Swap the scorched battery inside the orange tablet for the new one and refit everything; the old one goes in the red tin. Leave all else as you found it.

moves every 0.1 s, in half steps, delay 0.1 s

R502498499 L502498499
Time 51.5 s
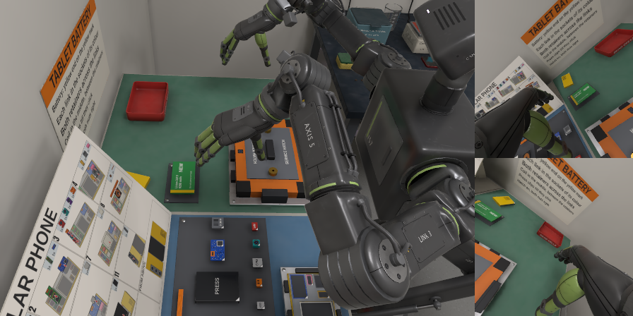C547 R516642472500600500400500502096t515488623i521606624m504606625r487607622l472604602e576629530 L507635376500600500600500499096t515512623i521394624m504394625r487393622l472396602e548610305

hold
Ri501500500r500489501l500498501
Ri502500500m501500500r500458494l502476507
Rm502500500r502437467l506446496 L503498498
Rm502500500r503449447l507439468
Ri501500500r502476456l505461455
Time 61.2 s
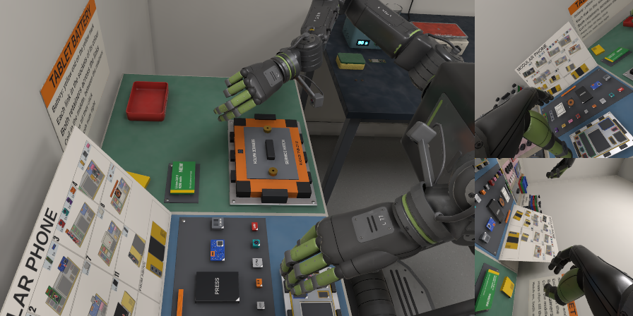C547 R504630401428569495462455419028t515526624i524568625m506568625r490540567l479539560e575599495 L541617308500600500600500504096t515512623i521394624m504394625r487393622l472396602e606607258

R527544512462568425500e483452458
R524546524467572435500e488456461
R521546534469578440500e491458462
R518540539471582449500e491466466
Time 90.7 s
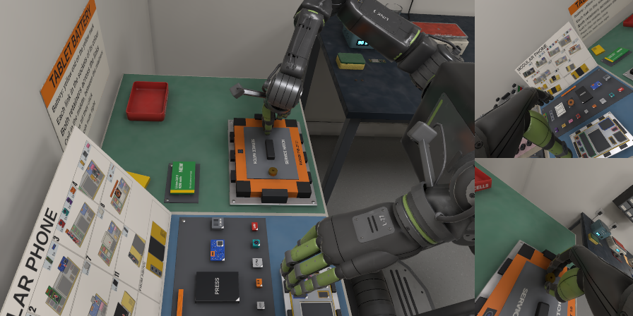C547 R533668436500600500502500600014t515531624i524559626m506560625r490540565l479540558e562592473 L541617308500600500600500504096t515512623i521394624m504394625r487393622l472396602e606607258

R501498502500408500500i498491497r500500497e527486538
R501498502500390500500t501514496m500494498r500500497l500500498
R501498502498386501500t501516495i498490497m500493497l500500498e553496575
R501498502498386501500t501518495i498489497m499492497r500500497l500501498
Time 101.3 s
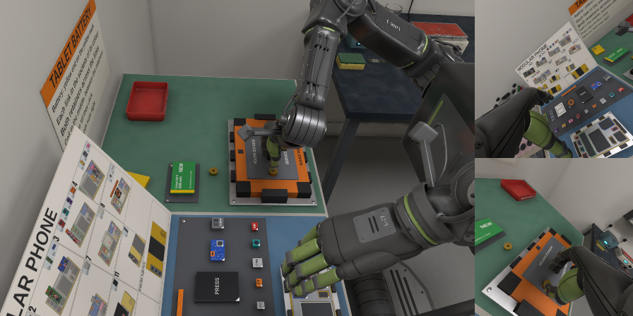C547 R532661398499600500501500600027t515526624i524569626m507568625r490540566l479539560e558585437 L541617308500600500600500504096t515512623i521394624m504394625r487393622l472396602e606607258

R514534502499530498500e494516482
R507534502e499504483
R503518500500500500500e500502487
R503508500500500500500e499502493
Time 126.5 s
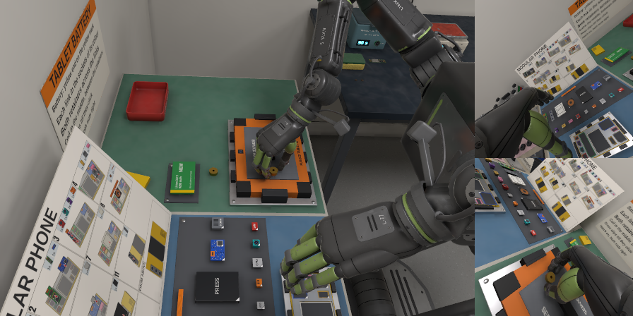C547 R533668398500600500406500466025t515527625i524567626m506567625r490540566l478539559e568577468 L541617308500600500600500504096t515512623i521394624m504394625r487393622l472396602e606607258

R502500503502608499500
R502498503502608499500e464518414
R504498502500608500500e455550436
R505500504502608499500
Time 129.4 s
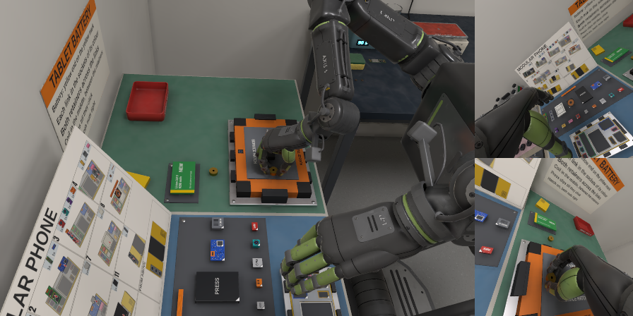C547 R534668398501600500402501518013t516532625i524559625m506560625r490540559l479540554e562586466 L541617308500600500600500504096t515512623i521394624m504394625r487393622l472396602e606607258

R500496503498394501500e535518594
R500496503498404501500
R500498503498416501500r500501499l500501499
R500498503498432501500e519500528
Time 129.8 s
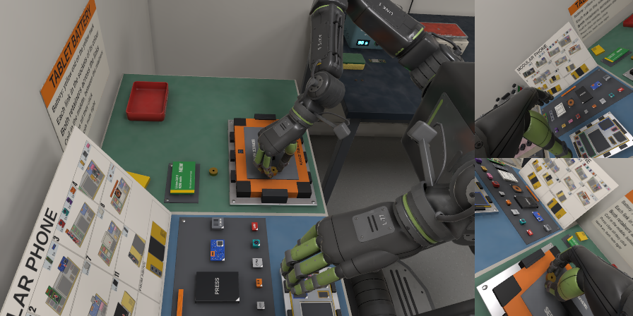C547 R534668398500600501417501444013t516532624i524559625m506561625r490541557l478541552e568589482 L541617308500600500600500504096t515512623i521394624m504394625r487393622l472396602e606607257

R500498503500442500500
R498496501499444498500t500520493r500501499e503520518
R498496501497444500500e496558531
R498496501498442501500
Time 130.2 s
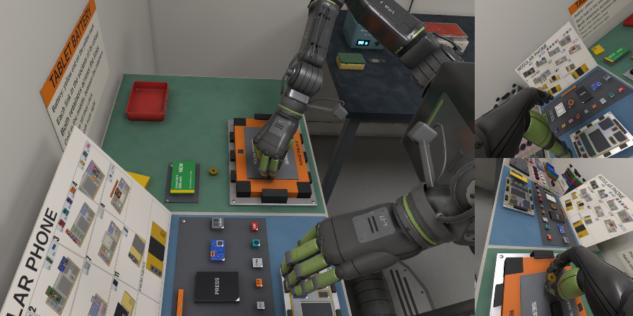C547 R534668397501600501450501413013t516532624i524559625m506561625r490542556l478542551e569594486 L541617308500600500600500504096t515512623i521394624m504394625r487393622l472396602e606607258

R498498501498440501500
R498498501498440501500
R501498502500430500500
R501498502500416500500
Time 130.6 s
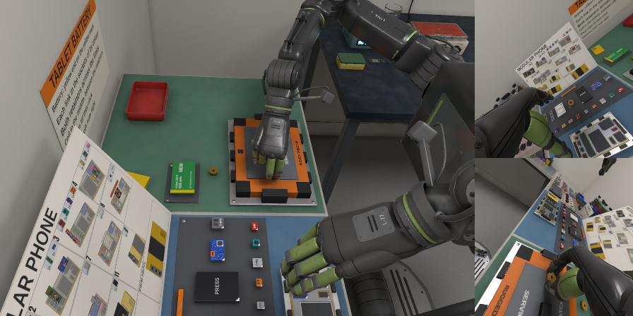C547 R534668398500600500494500400013t515532624i524559625m506561625r490542556l478542551e566607487 L541617308500600500600500504096t515512623i521394624m504394625r487393622l472396602e606607258

R501498502500404500500e458540446
R503498500500392500500
R503498500500386500500e451520407
R503498500500384500500
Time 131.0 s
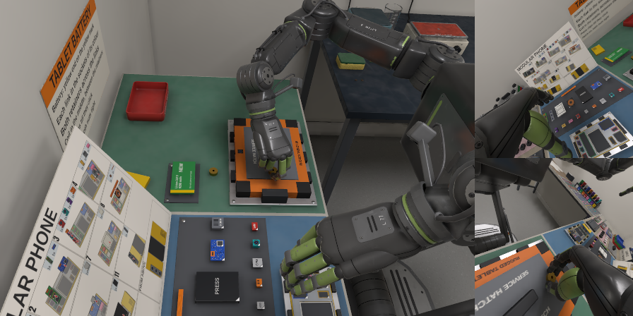C547 R534668398499600500564500423013t514532624i524559625m506561625r490542556l478542551e556614473 L541617308500600500600500504096t515512623i521394624m504394625r487393622l472396602e606607258

R503496500500384500500e464508399
R503496500502384499500
R504496499503384500500e482488405
R506496501501384502500e492464418
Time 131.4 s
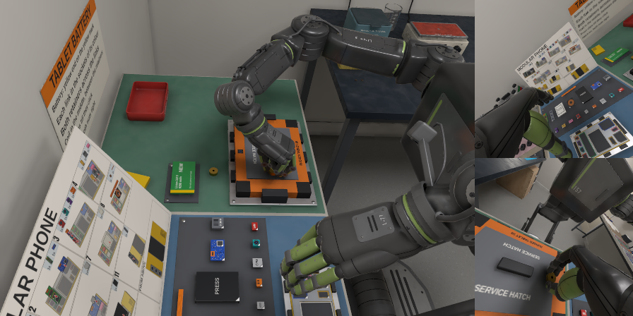C547 R534667398500600499600500500013t514532624i524559625m506561625r490542556l478542551e550614452 L541617308500600500600500504096t515512623i521394624m504394625r487393622l472396602e606607257

R504494502501396502500e500446432
R504494502503442500500
R504494502503482500500
hold
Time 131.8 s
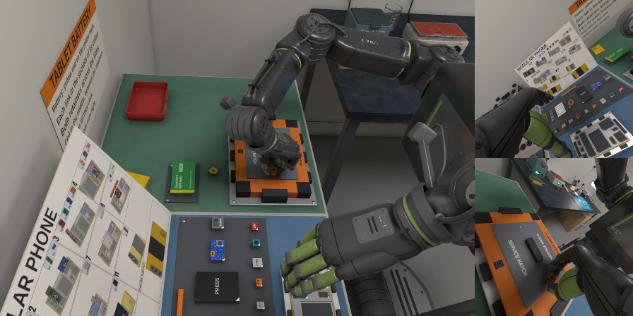C547 R534667397500600500583500555013t514532624i524559625m506561625r490542556l478542551e551607444 L541617308500600500600500504096t515512623i521394624m504394625r487393622l472396602e606607258

hold
Rt503519493r499501500
R504494502t502514496i499493498m499493498
R504492502
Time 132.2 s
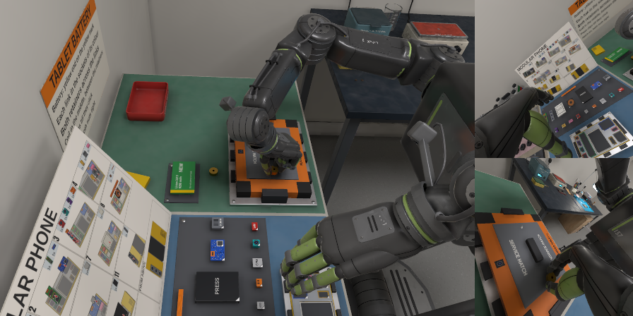C547 R534667398500600500583500555013t514532624i524559625m506561625r490543556l478542551e551607444 L541617308500600500600500504096t515512623i521394624m504394625r487393622l472396602e606607258

R501490502t502514496m500493497
R500490503
hold
hold
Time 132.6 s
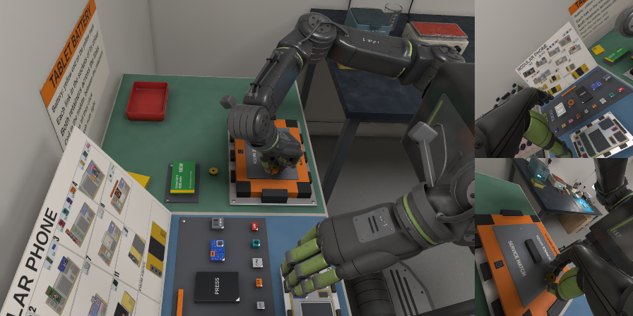C547 R534665397500600500583500555013t514532624i524559626m506561625r490543556l478542551e551606444 L541617308500600500600500504096t515512623i521394624m504394625r487393622l472396602e606607258

R499478506500502500500
R493462511500510500500
R478468520498542501500e502486516
R463486534500576500500e503502536
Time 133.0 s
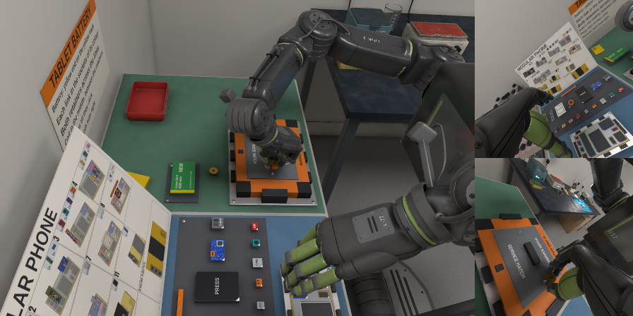C547 R533660399500600500587500549013t514532624i524559626m507561625r490543556l478542551e551604446 L541617308500600500600500504096t515512623i521394624m504394625r487393622l472396602e606607258

R453494541500590500500e503512546
R452498542500592500500t503517495i498491497m499492497e505510549
R452498542500592500500t503519494m499491496e509508554
R453498541500592500500t504520493i497490496m499490496e513506559
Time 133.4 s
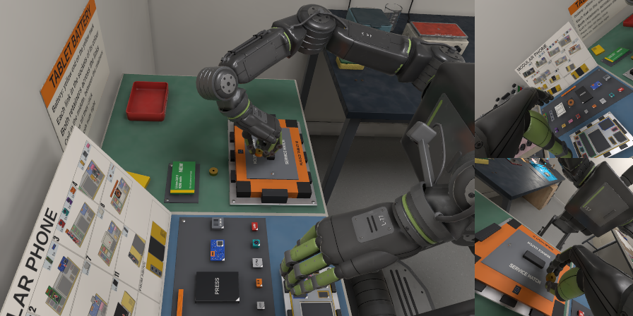C547 R522659407500600500598500483013t515532624i524559626m506561625r490543556l478542551e552606457 L541617308500600500600500504096t515512623i521394624m504394625r487393622l472396602e606607258

R453498541500592500500i497489496e515506562
R451498541500592503500e520502565
R451498541500592503500e523500566
R453498541500590500500e529496564
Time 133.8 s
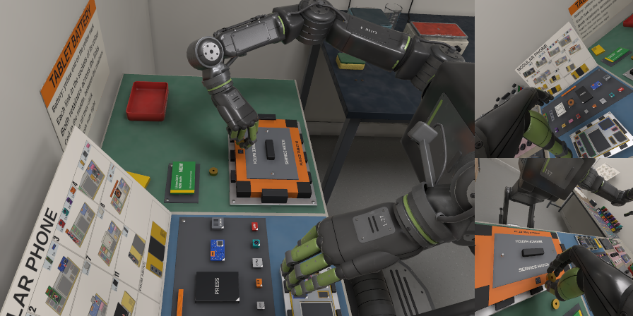C547 R511660416500600500564500423013t516532624i523559626m506561625r490543556l478542551e557607471 L541617308500600500600500504096t515512623i521394624m504394625r487393622l472396602e606607257

R458504537500590500500e531496562
R465518533500582500500e529496554
R477544523498548501500
R489566511500516503500t501520493
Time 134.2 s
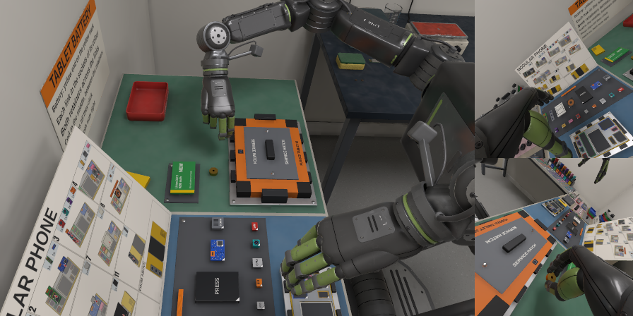C547 R502663423501600500506500400013t516532624i523559626m506561625r490543556l478542551e562607482 L541617308500600500600500504096t515512623i521394624m504394625r487393622l472396602e606607257

R497564502
R500546500
R503526500
R504512502
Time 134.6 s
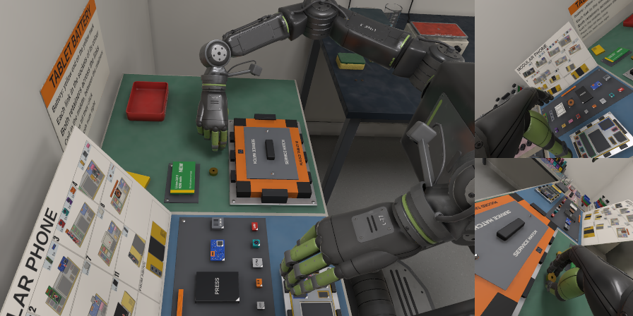C547 R500675424500600500503500400013t515532624i523559626m506561625r490543556l478542551e561613482 L541617308500600500600500504096t515512623i521394624m504394625r487393622l472396602e606607257

R503502500t502514496i499492497m500493497
R503500500
hold
hold
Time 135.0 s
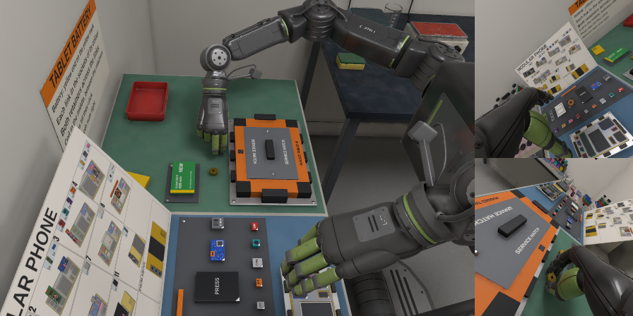C547 R500676424500600500503500400013t515532625i524559625m506561625r490543556l478542551e561614482 L541617308500600500600500504096t515512623i521394624m504394625r487393622l472396602e606607257

hold
Rt501507498i499496499m500497499
Rt500501500i500500501m500499500
Rt500498500i500502500m500502500
Rt500496500i500504500m500504500
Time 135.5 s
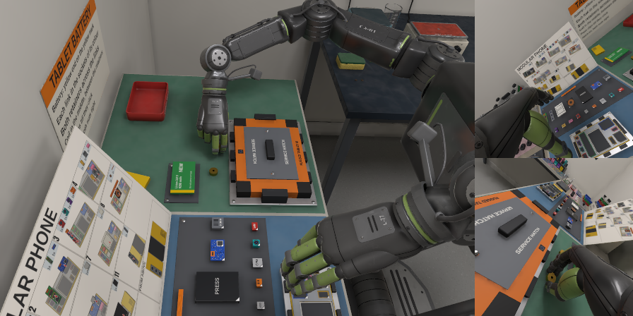C547 R501676424500600500503500400015t515530625i524560626m506562626r490543556l478542551e561614482 L541617308500600500600500504096t515512623i521394624m504394625r487393622l472396602e606607257

Rt500492499i500511499m500509499r500499502l500499501
R501496502m500508500r500500504l501498505
R501494502t500496500i500506500m500504500r500499504l500499503
R503490500r500498506l501498504e496490495
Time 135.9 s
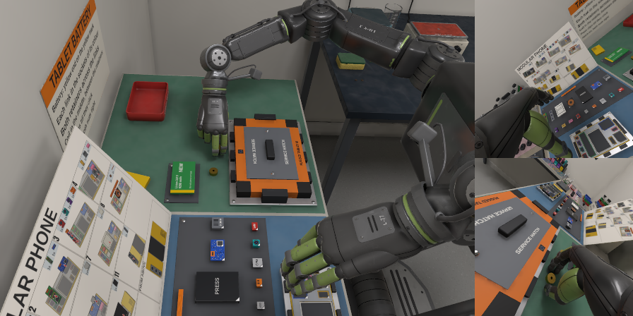C547 R500676424500600500503500400032t514523624i524570625m506570625r490542559l478540554e561613482 L541617308500600500600500504096t515512623i521394624m504394625r487393622l472396602e606607257

R503484500t501501500m501500500r500498505l501498503
R502480499500500500500r500499504l501499504
R503488500l500500502
R501494502r500500502l500500502
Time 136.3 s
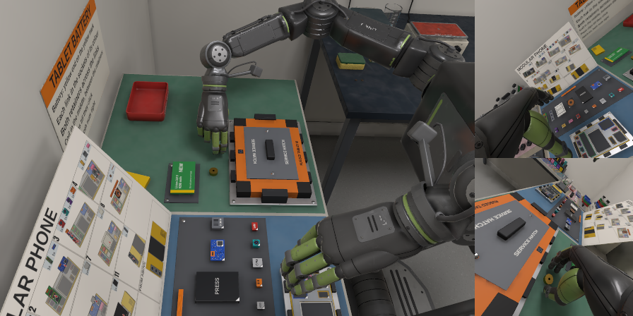C547 R500673424500600500503500400031t515524624i524570626m507570625r490540565l479539558e561611482 L541617308500600500600500504096t515512623i521394624m504394625r487393622l472396602e606607257

hold
hold
R503480500t500501500i499499500m500499500
R503458500
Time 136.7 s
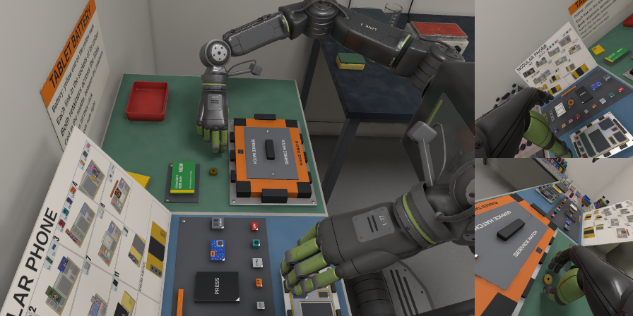C547 R500672424500600500503500400031t515524624i524570626m507570625r490540566l478539560e562611482 L541617308500600500600500504096t515512623i521394624m504394625r487393622l472396602e606607257

R510442500500506500500
R520438497500518500500e526458523
R534454494500546500500e543448543
R548476490500570500500e558442552
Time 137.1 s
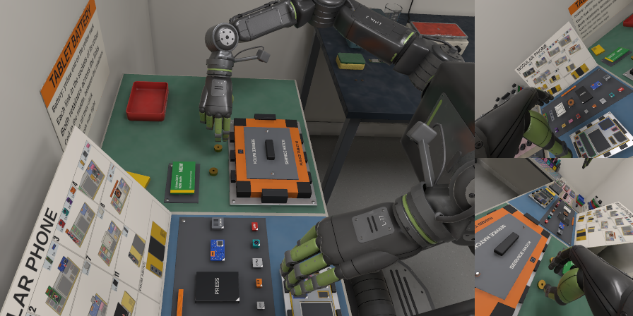C547 R504660423500600500485500401029t515525624i523569626m507569625r490540566l478539560e567602487 L541617308500600500600500504096t515512623i521394624m504394625r487393622l472396602e606607257

R553490490500574500500t500499500e558436539
R550496489500568500500e548426513
R546498487497562500500e540416489
R539498488497552500500e530414470
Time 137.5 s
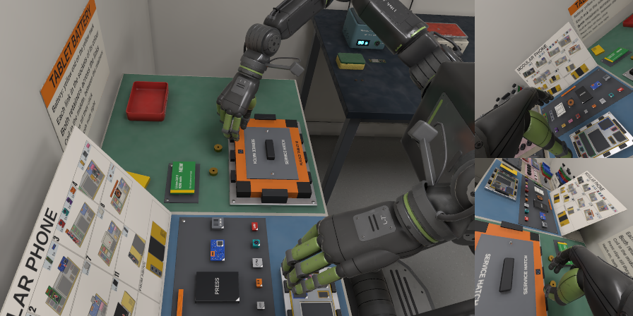C547 R515660421500600500438500421030t515524624i523569626m507569625r490540566l478539560e578586491 L541617308500600500600500504096t515512623i521394624m504394625r487393622l472396602e606607258

R534498491499544498500e523426462
R532498493500542497500e516450472
R534498494502544499500e511472484
R534498494500548500500e505488494
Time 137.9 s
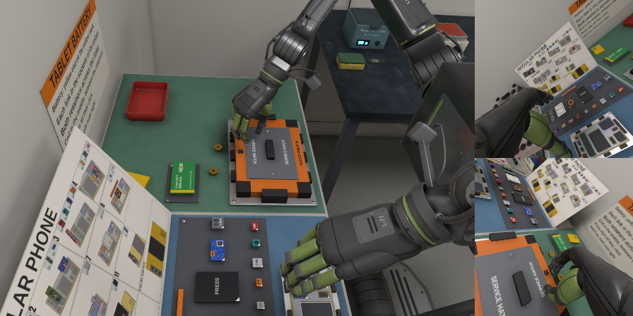C547 R522660419500600501416501446030t515524624i523569626m507569625r490540566l478539560e583574485 L541617308500600500600500504096t515512623i521394624m504394625r487393622l472396602e606607258

R535500493500550500500e497506502
R537500492500552500500e485518504
R537510492500554500500e472526496
R535524493498552501500e460534488
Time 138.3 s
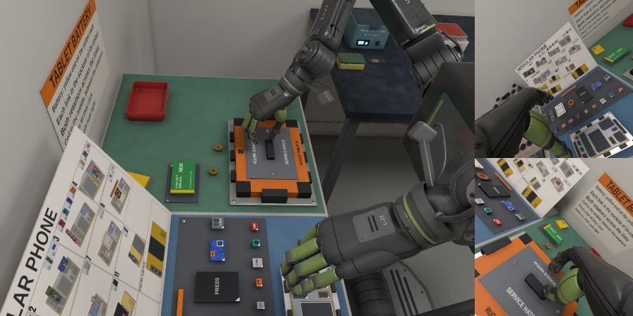C547 R530661417500600501402500482030t515524624i523569626m507569625r490540566l478539560e580577485 L541617308500600500600500504096t515512623i521394624m504394625r487393622l472396602e606607258

R524534494498534501500e461540492
R510534500e470544500
R504522502e484532505
R502508503
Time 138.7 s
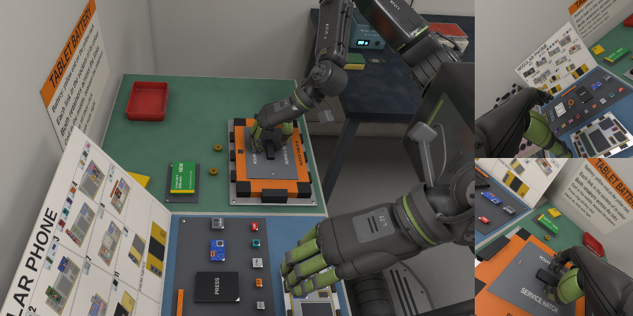C547 R533667416500600500400500497030t515524624i523569626m507569625r490540566l478539560e573585485 L541617308500600500600500504096t515512623i521394624m504394625r487393622l472396602e606607258

hold
hold
hold
hold
hold
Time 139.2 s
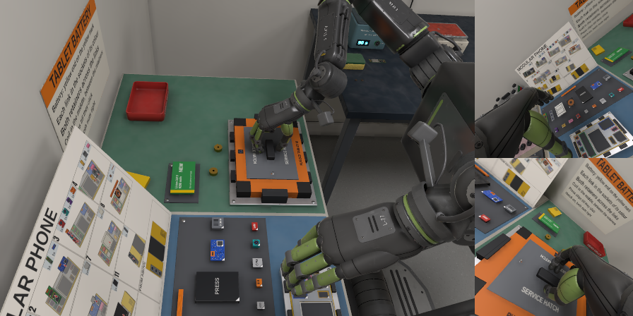C547 R533668416500600500400500496030t515524624i523569626m507569625r490540566l478539560e573586485 L541617308500600500600500504096t515512623i521394624m504394625r487393622l472396602e606607258

R503500500t500504500i501494500m500495500
R506504501e495514504
Rt500504500i500494500m500495500e495514504
Rt500504500i500494500m500495500
Ri500494500m500495500
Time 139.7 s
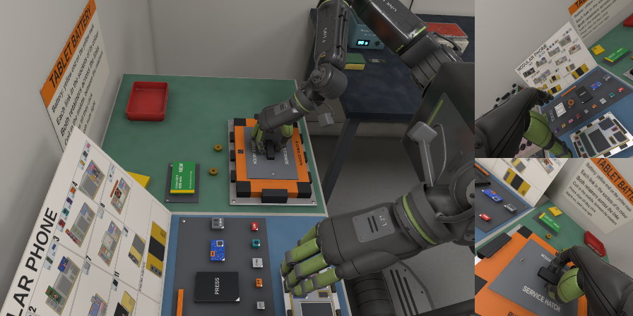C547 R533668416500600500400500496021t515528624i524563626m507564625r490540566l478539560e573587486 L541617308500600500600500504096t515512623i521394624m504394625r487393622l472396602e606607258

Rt500504500i500498499m500495500
Rt499500500i499497499m500499500
Rt500508498i499494498m499497498r500500499l501501499
Rt501515495i498490497m499493496r500500497l501500497
Rt502521493i498488496m499490495
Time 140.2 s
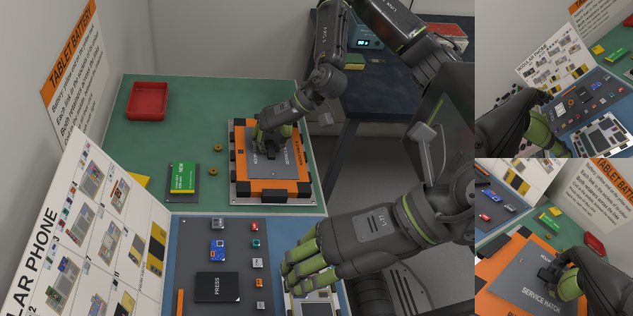C547 R533668416500600500400500496016t515529624i524560626m506561625r490540566l479539559e573587486 L541617308500600500600500504096t515512623i521394624m504394625r487393622l472396602e606607257

Rt502519494m500491496r500500497l501500497
Rt502519494i498488496r500500497l501501497
hold
Rr500500497l500500498
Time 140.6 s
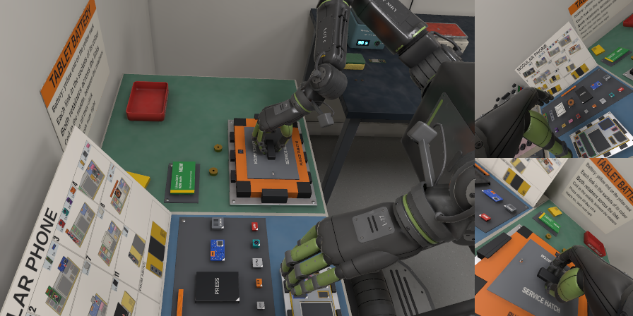C547 R533668416500600500400500496015t515530624i524560626m507560625r490540562l479539555e572587486 L541617308500600500600500504096t515512623i521394624m504394625r487393622l472396602e606607257

R503496500r500501497l500500498
R503480500
R501464504
R500454520r500501498l500501498
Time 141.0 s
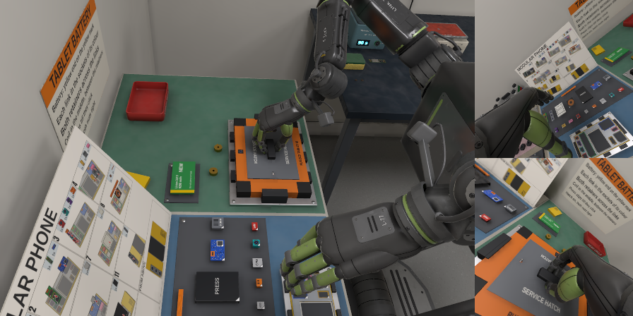C547 R533666416500600500400500496015t515530624i524560626m507560625r490541559l479540553e574586487 L541617308500600500600500504096t515512623i521394624m504394625r487393622l472396602e606607257

R498454540
R495470562e549522560
R493488579r500501499l500501499e554548572
R492498585e555564574
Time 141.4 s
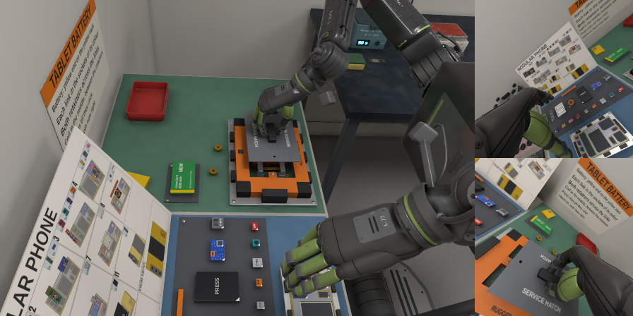C547 R532659426500600500400500496015t515530624i524560626m507560625r490542557l478541551e585590499 L541617308500600500600500504096t515512623i521394624m504394625r487393622l472396602e606607258

R492498585e559558563
R492498585e562552553
R492498582e561552546
R492498582e561550539
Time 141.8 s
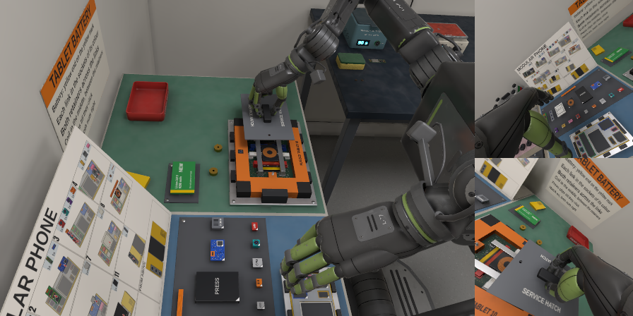C547 R530658445500600500400500496015t515530624i524560626m507560625r490542556l478541551e598602512 L541617308500600500600500504096t515512623i521394624m504394625r487393622l472396602e606607258

R492498585
R492498585
R492498582
R491498580
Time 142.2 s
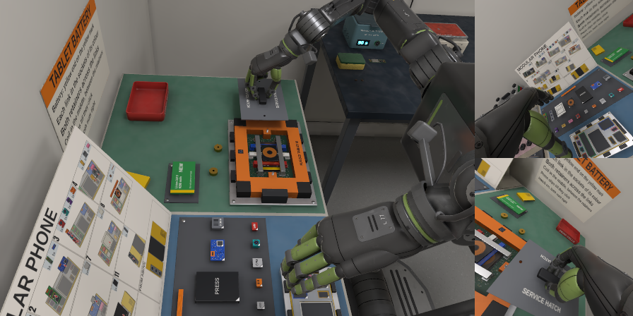C547 R528659463500600500400500496015t515530624i524560626m507560625r490542556l478541551e610612517 L541617308500600500600500504096t515512623i521394624m504394625r487393622l472396602e606607258

R493502579
R493522566
R495544549
R498556527
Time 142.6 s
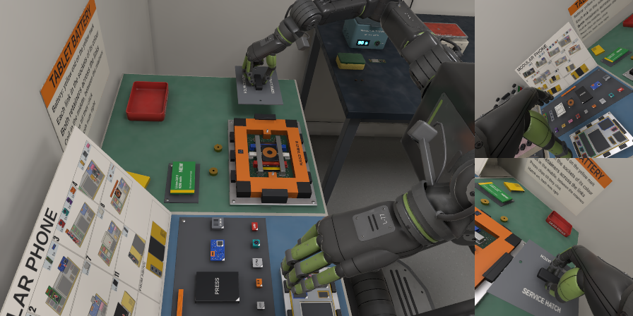C547 R526662479500600500400500496015t515530624i524560626m507560625r490542556l478541551e617618519 L541617308500600500600500504096t515512623i521394624m504394625r487393622l472396602e606607258

R501556507
R502546499
R502534499
R502520499
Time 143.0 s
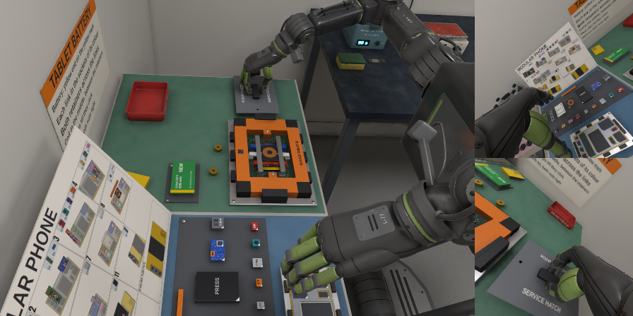C547 R526674481500600500400500496015t515530624i524560626m507560625r490542556l478541551e618619519 L541617308500600500600500504096t515512623i521394624m504394625r487393622l472396602e606607258

R502510499
R502504499
hold
hold
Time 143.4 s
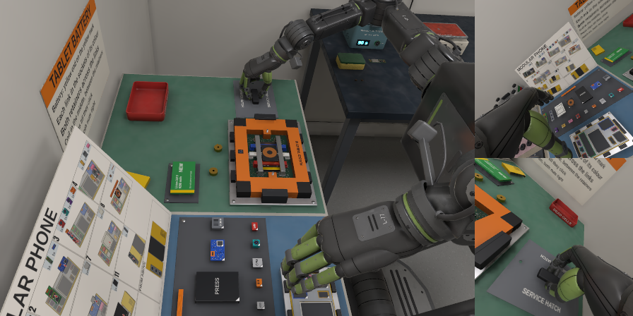C547 R526677481500600500400500496015t515530624i524560626m507560625r490542556l478541551e617619519 L541617308500600500600500504096t515512623i521394624m504394625r487393622l472396602e606607258

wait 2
R500498497
hold
R500498497
Rt503520493r499501499
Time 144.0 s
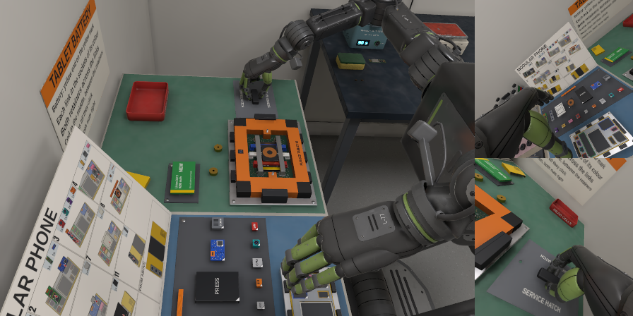C547 R526677481500600500400500496015t515530624i524560626m507560625r490543556l478541551e617619519 L541617308500600500600500504096t515512623i521394624m504394625r487393622l472396602e606607258

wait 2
Rt502510497i499494498m499496498
Rt499500500i500499500m500499500r501500500
Rt500498500i500502500m500502500
Rt500496500i500504500m500504500
Rt500492500i500512500m500510500r500498502l500499501
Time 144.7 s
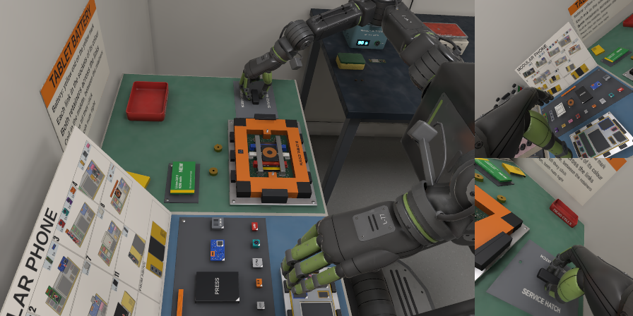C547 R526676481500600500400500496020t515527624i524562626m507562625r491543556l478541551e617619519 L541617308500600500600500504096t515512623i521394624m504394625r487393622l472396602e606607258

Rr500497504l500499503
Rt500497500i500507499r499498506l501498506
Rt500501500r500499504l500500504
Rl500500502
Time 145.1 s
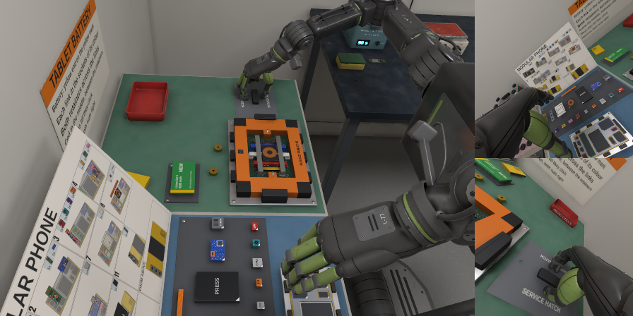C547 R526677481500600500400500496034t515522624i524571625m507571625r490540561l478540556e617619519 L541617308500600500600500504096t515512623i521394624m504394625r487393622l472396602e606607258

Ri500499500r500500502l500500502
R502496499
Rr500500502
Rr500500502l500500502
Rr500500502
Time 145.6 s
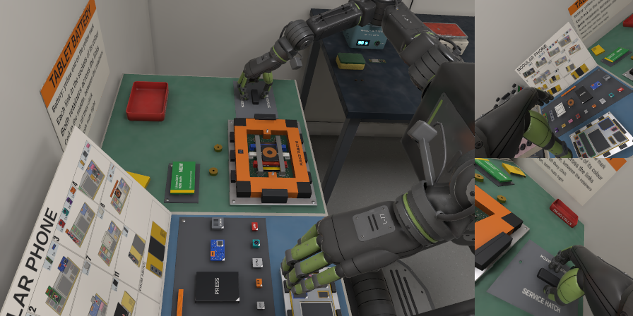C547 R526676481500600500400500496033t515523624i524570625m507571625r490540565l478540559e617619519 L541617308500600500600500504096t515512623i521394624m504394625r487393622l472396602e606607258

R500496500r500500502
R500492500l501500501
R500488500
R502482499
R502474499
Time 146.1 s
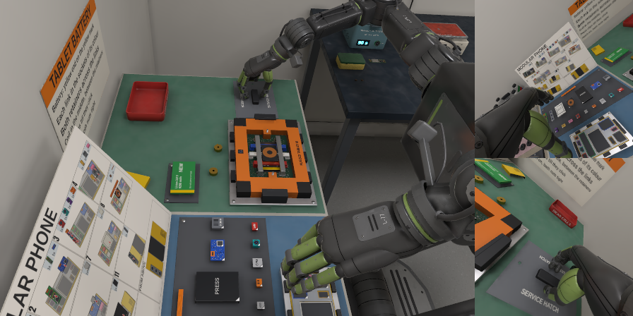C547 R526674481500600500400500496033t515523624i524570625m507571625r490540566l479540559e617619519 L541617308500600500600500504096t515512623i521394624m504394625r487393622l472396602e606607258

R503468500
R500464500
R500462500
R502470499
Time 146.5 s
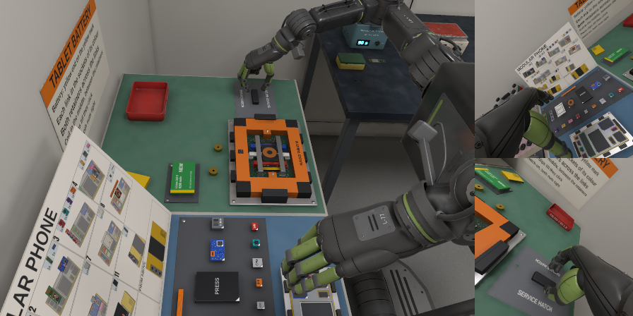C547 R526667481500600500400500496033t515523624i524570625m507571625r490540566l479540559e618619519 L541617308500600500600500504096t515512623i521394624m504394625r487393622l472396602e606607258

R502486499
hold
R500498500
hold
Rt500499500i499502501m500499500
Rt500492501i498511502m499492496
